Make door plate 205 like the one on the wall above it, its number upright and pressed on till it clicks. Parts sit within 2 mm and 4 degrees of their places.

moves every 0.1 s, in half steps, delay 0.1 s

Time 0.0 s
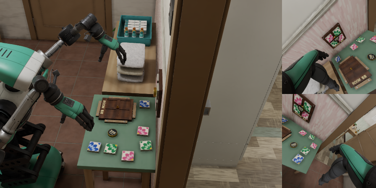C540 R446712453501600500599499488096t515488623i521606624m504606625r487607622l472604602e372717412 L472708555499600500401499512096t515512623i521394624m504394625r487393622l472396602e409708617

hold
B501497501
L500500500 B504489504
R500500498 B507477508
B510466512
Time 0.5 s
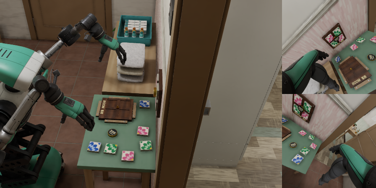C540 R447712452501600499599499489096t515488623i521606624m504606625r487607622l472604602e373717411 L472708554500600500401500511096t515512623i521394624m504394625r487393622l472396602e409708616

B514457515
B517449518
B519443520
B520440521
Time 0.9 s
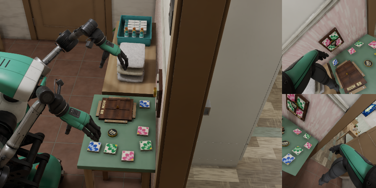C540 R455712437501600500600499494096t515488623i521606624m504606625r487607622l472604602e382717395 L475708541499600500400499506096t515512623i521394624m504394625r487393622l472396602e409709601

B520438522
B520438522
B519441521
B518446519
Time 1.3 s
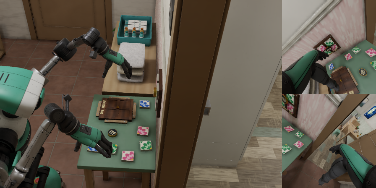C540 R467712418501600500600499500096t515488623i521606624m504606625r487607622l472604602e397717372 L480708523499600500400499500096t515512623i521394624m504394625r487393622l472396602e410709579

B515453516
B512461513
B509471510
B506481507
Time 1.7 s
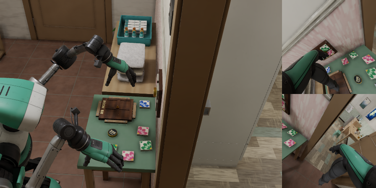C540 R476712405500600500600500505096t515488623i521606624m504606625r487607622l472604602e409717354 L485708510499600501400499495096t515512623i521394624m504394625r487393622l472396602e413709562

hold
hold
L496498506
hold
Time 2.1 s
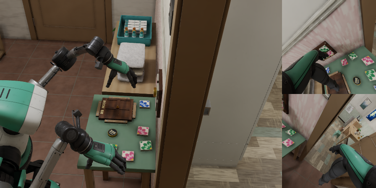C540 R478712403501600500600499506096t515488623i521606624m504606625r487607622l472604602e412717350 L485708509499600500400499494096t515512623i521394624m504394625r487393622l472396602e413708558

hold
hold
hold
hold
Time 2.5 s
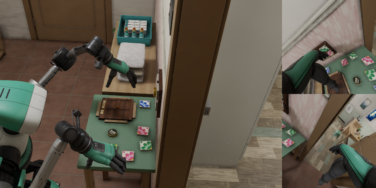C540 R478712403501600500600499506096t515488623i521606624m504606625r487607622l472604602e412717350 L485708508499600500400499494096t515512623i521394624m504394625r487393622l472396602e413708558

hold
Lr500502500
Li501500500m501500500r500520501l501508504
Li502500500r501552487l503537506
Li502500500m502500500r502562457l507561486
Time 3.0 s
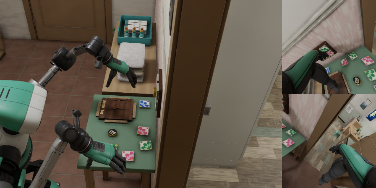C540 R478712403501600500600499506096t515488623i521606624m504606625r487607622l472604602e412717350 L485708509499600500400499494096t515512623i521394624m504394625r488399622l472397603e413708558

Lr502540448l506552460
Lr502513462l504525456
Lr501501488l500503475
Lr500500498l500500492
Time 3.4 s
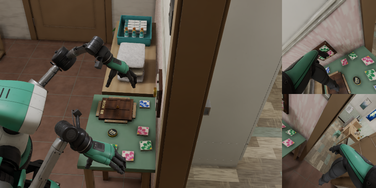C540 R478712403501600500600499506096t515488623i521606624m504606625r487607622l472604602e412717350 L485708509499600500400499494096t515512623i523394624m506394625r490460571l479462571e413708558

L498502500500502500500t500498501i501506501m500503500r500500497l500500495
L496510494500510500500t500492501i501511501m500508500
L495522486500520500500t500489501i500514501m500512500
L494542477500536500500t500488501i500510500m500512500
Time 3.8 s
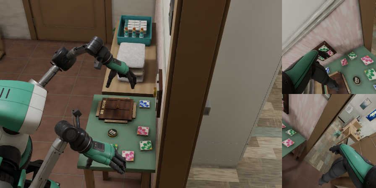C540 R478712403501600500600499506096t515488623i521606624m504606625r487607622l472604602e412717350 L485709508499600500400499498095t515509624i524401625m506397625r490460567l478461561e413709559

L491558467498550500500t500495500i500504500m500505500
L487574461498564500500t500495500i500502500m500505500
L483582455498572500500t500495500i500502500m500503500e504554528
L484586451498574500500t500478500i499511500m500511499r500499498l501499498e504552522
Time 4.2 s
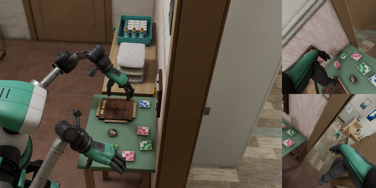C540 R478712403501600500600499506096t515488623i521606624m504606625r487607622l472604602e412717350 L483721501499600500406499533074t515498624i524410626m506408625r490460566l478461560e414718565

L484588451498576500500t500497500i500501500m500502500r500499500l501500500
L486588451500576500500t500504500i500497500m500499500
L486588451498576500500r500500501
L484596451498576500500
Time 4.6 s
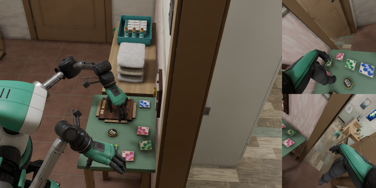C540 R478712403501600500600499506096t515488623i521606624m504606625r487607622l472604602e412717350 L480740491500600500438500578062t515490625i524414626m506413625r490459566l479461560e417730567

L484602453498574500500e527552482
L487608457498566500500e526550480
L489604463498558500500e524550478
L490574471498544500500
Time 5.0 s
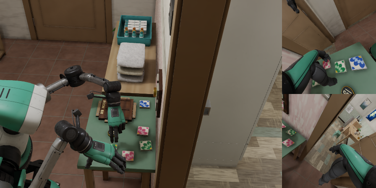C540 R478712403501600500600499506096t515488623i521606624m504606625r487607622l472604602e412717350 L477762481499600499487501599068t515495625i524411626m506412625r490460566l479461560e423741563

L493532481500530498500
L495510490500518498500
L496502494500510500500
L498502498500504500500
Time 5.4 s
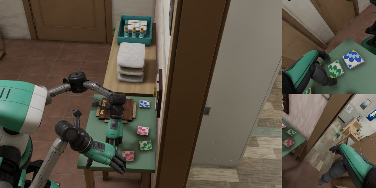C540 R478712403501600500600499506096t515488623i521606624m504606625r487607622l472604602e412717350 L475773476500600498513502599068t515495625i524411626m506412625r490460566l479461560e427746559

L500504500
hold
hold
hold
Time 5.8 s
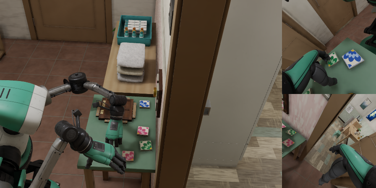C540 R478712403501600500600499506096t515488623i521606624m504606625r487607622l472604602e412717350 L475773476500600498515502599068t515495625i524411626m506412625r490460566l479461560e427747559

L495484492
L489472481
L484484469500502500500
L481506460
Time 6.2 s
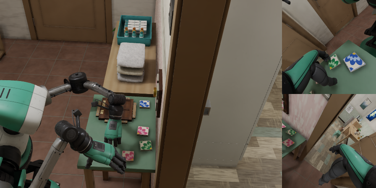C540 R478712403501600500600499506096t515488623i521606624m504606625r487607622l472604602e412717350 L474770473500600498515502599068t515495625i524411626m506412625r490460566l479461560e428746558

L483514463500502500500
L486510473
L489504483
L493502489
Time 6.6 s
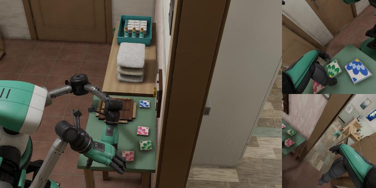C540 R478712403501600500600499506096t515488623i521606624m504606625r487607622l472604602e412717350 L470772466500600498516502599068t515495625i524411626m506412625r490460566l479461560e430747555

L498504496e500494500
L500506500
hold
hold
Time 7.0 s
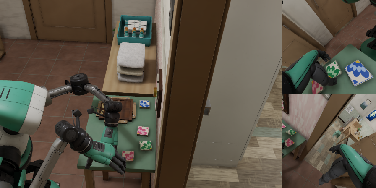C540 R478712403501600500600499506096t515488623i521606624m504606625r487607622l472604602e412717350 L470773465500600498516502599068t515495625i524411626m506412625r490460566l479461560e430746555

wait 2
L498504500
L500510500
L500516500500502500500
L500518500
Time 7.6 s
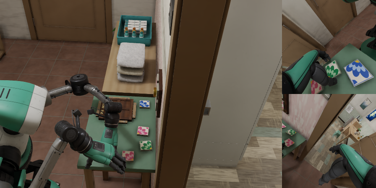C540 R478712403501600500600499506096t515488623i521606624m504606625r487607622l472604602e412717350 L470774465500600498516502599068t515495625i524411626m506412625r490460566l479461560e429747555

L498518498
L498516500
L500512500
L500508500
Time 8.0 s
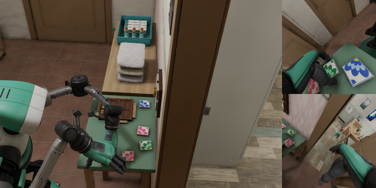C540 R478712403501600500600499506096t515488623i521606624m504606625r487607622l472604602e412717350 L470779465500600498517502599068t515495625i524411626m506412625r490460566l479461560e429749555

L500504500
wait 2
L500498500t500496500i500505500m500506501
L500496500t500490500i500510500m500511500
L500494500t500489500i500510500m500506500
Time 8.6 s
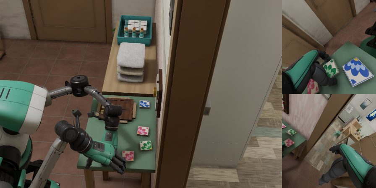C540 R478712403501600500600499506096t515488623i521606624m504606625r487607622l472604602e412717350 L470779465500600499517501599067t515495625i523412626m506413625r490460566l479461560e429749555

Lt500497500i500504500m500505500
Lt500499500
Lt500490499i500505500m500506499r500500498l500500498
Lt501481497i499509498m500509497r500500497l500500497
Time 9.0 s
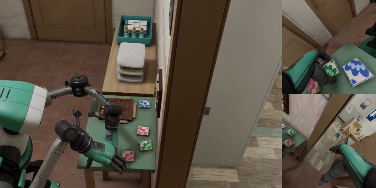C540 R478712403501600500600499506096t515488623i521606624m504606625r487607622l472604602e412717350 L470778465500600498517502599054t515489625i524420626m506420626r490460566l479461560e429749555

Lt501479496i499510498m500510497
Lt501477496i499512498m500513497r500500497l501500497
Lr500500497
L498488500l501499498
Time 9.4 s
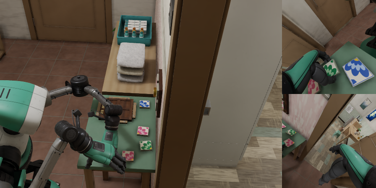C540 R478712403501600500600499506096t515488623i521606624m504606625r487607622l472604602e412717350 L470778465500600498517502599051t515487624i523421625m506421625r490460563l479461557e429749555

L500476502500498500500r500500497l500500498
L503466516500490500500
L507460535500476500500r499500497l500500498
L515462559500458500500e462476549
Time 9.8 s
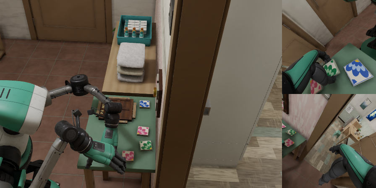C540 R478712403501600500600499506096t515488623i521606624m504606625r487607622l472604602e412717350 L470774466500600498514502599051t515487624i524422625m506422625r491460560l479461554e429747556

L522468584500442500500e445476566
L526482604500428500500r500499499l500499499e430484575
L529494617500420500500e422492572
L533498621500416500500e421492562
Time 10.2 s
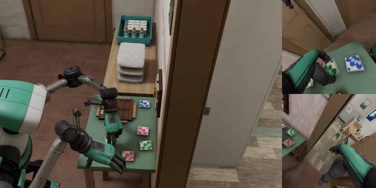C540 R478712403501600500600499506096t515488623i521606624m504606625r487607622l472604602e412717350 L475768483500600498472502596051t515487624i524422625m506422625r490460558l479460552e418743569

L531498621500416500500t502477496r500499499l500499499
L529498621500416500500
L531498619500416500500
L530500609500424500500r500499499
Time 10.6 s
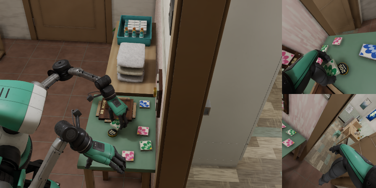C540 R478712403501600500600499506096t515488623i521606624m504606625r487607622l472604602e412717350 L481768510501600498421502561051t516487624i524422625m506422625r490459557l478459551e402742580

L525500594502434500500
L519502570502450500500
L512506547502464500500
L508512529502478500500
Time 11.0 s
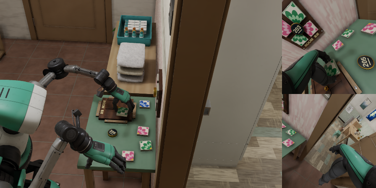C540 R478712403501600500600499506096t515488623i521606624m504606625r487607622l472604602e412717350 L487768530502600499401502516051t516487624i524422625m506422625r490458556l478459551e395742583

L505516514502490500500
L502514504500496500500
L500508500
hold
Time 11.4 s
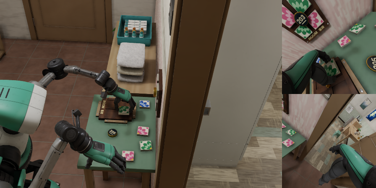C540 R478712403501600500600499506096t515488623i521606624m504606625r487607622l472604602e412717350 L488771534502600500400502505051t516487624i524422625m506422625r490458556l478459551e395743584

hold
hold
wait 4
L498502500504502502500
L496506502506502504500e504494498
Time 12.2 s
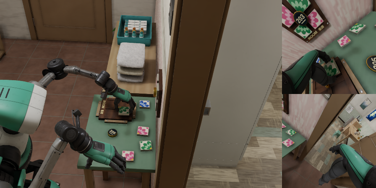C540 R478712403501600500600499506096t515488623i521606624m504606625r487607622l472604602e412717350 L488772534502600500400502505051t516487624i524422625m506422625r490458556l478459551e395743584

L496510502506502502500
L498512502
L500512500
L500510500
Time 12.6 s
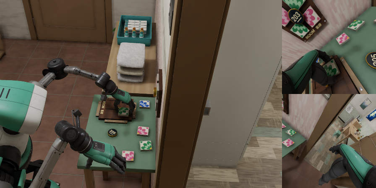C540 R478712403501600500600499506096t515488623i521606624m504606625r487607622l472604602e412717350 L488774535500600503400500506051t516487624i524422625m506422625r490458556l478459551e395743584

L498506500
L498504500
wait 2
L500502500t500489499i500506500m500506499
L500498500t501500500i500501500m500501500
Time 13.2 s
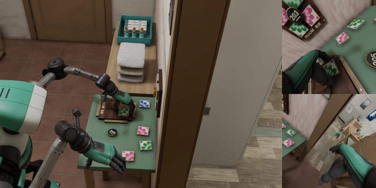C540 R478712403501600500600499506096t515488623i521606624m504606625r487607622l472604602e412717350 L488775534500600503400500506051t516487624i524422625m506422625r490458556l478459551e395743584

Lt500501500i500499500m500499500
Lt500501500i500498500m500498500
Lt500501500i500497500m500498500
Lt500502500i500497500m500497500
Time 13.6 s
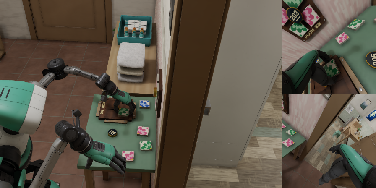C540 R478712403501600500600499506096t515488623i521606624m504606625r487607622l472604602e412717350 L488775535500600503400500506055t516490624i524420625m507420626r490458556l478459551e395743584

L500494500t500507500i500492500m500492500r500500503l500500502
L500490500t499505500r500501504l500501503
L500482500r500502507l501502506
L500474496
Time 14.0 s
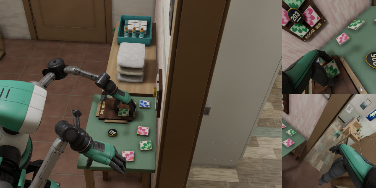C540 R478712403501600500600499506096t515488623i521606624m504606625r487607622l472604602e412717350 L488774535500600503400500506067t516495624i524413625m507413626r490458558l478459553e395743584

L511468483r500500504l500500503
L529466468500502500500r500500502l500500502
L553478442498504500500r500500502l500500502e563480465
L570494419496504500500
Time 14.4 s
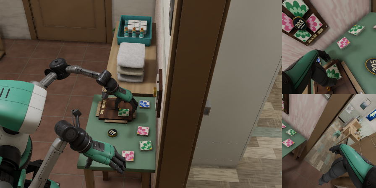C540 R478712403501600500600499506096t515488623i521606624m504606625r487607622l472604602e412717350 L490769532500600503400500507069t515495624i524411625m507412626r490459564l478460557e400741581

L577506408498506498500r500500501
L575516410498506498500
L560524428496504498500
L542530451498502496500
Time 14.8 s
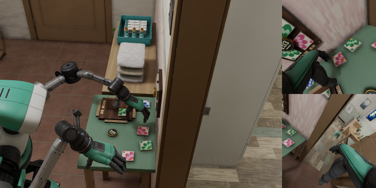C540 R478712403501600500600499506096t515488623i521606624m504606625r487607622l472604602e412717350 L507769513500600501401500511069t515496624i524411625m507412626r490460566l478461559e418739569

L522522472498502496500
L509508485
L504504494
L504506498
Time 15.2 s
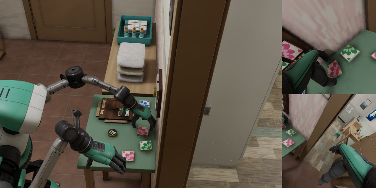C540 R478712403501600500600499506096t515488623i521606624m504606625r487607622l472604602e412717350 L513773505502600500401502513069t515496624i524411625m507412626r490460566l478461559e423741563

hold
hold
hold
L496502502
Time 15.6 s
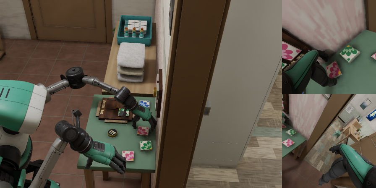C540 R478712403501600500600499506096t515488623i521606624m504606625r487607622l472604602e412717350 L513774505502600500401502513069t515496624i524411625m507412626r490460566l478461559e423741563

L496506502
L496514502e498498504
L496518502
L498514502
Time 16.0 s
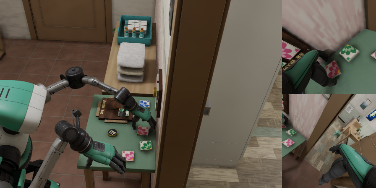C540 R478712403501600500600499506096t515488623i521606624m504606625r487607622l472604602e412717350 L513776505502600500401502513069t515496624i524411625m507412626r490460566l478461559e423741563

L498510500
L498506500
hold
L500500500
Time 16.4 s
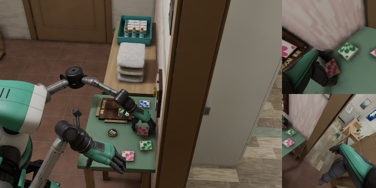C540 R478712403501600500600499506096t515488623i521606624m504606625r487607622l472604602e412717350 L512778505502600500401502513069t515496624i524411625m507412626r490460566l478461559e423742564

hold
Lt500497500i500503500m500503500
Lt500492500i500509500m500508500
Lt500499500i500501500m500501500
Lt500493500i500503500m500503499r500500499
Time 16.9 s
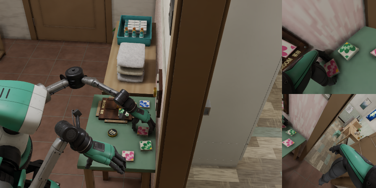C540 R478712403501600500600499506096t515488623i521606624m504606625r487607622l472604602e412717350 L512778505502600500401502513059t515491624i524417625m507417626r490460566l478461559e423742564

Lt501485499i499507500m500507499r500500497l501500498
Lt501477497i499512499m499512498
Lt500501500i500501500m500501500r500500502l500500501
Lt500493499i500504499m500503499r500500501l500500501
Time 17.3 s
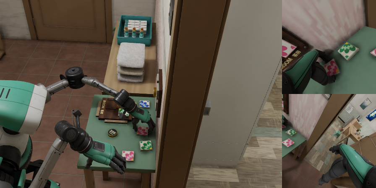C540 R478712403501600500600499506096t515488623i521606624m504606625r487607622l472604602e412717350 L512778505502600500401502513052t515486624i524419625m506419625r490460564l479461558e423742564

Lt501484498i500508500m500507499r500499498l500500498
Lt501478496i499510499m500510498r500500497
L500496500r500500497
L500488500t501478496i499512498m500511498r500500497l501499498
L498476502l501499498
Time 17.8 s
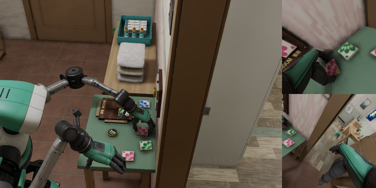C540 R478712403501600500600499506096t515488623i521606624m504606625r487607622l472604602e412717350 L512778505502600500401502513051t515485624i524419625m507419625r491460562l479461556e423742564

L491464513t502478496r499500497l500499498
L484458529m499511498l500500498
L474462550500498500500i499511499r500499497l500500498
L464470571500496500500
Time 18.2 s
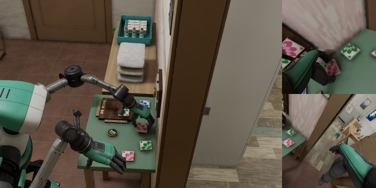C540 R478712403501600500600499506096t515488623i521606624m504606625r487607622l472604602e412717350 L511772508502600500401502513051t515485624i524420625m507419625r490459559l479460553e421740566

L453484589500496502500e438498553
L448494600500496502500r499499499l500499499e423502558
L446498604500494500500
L446500602
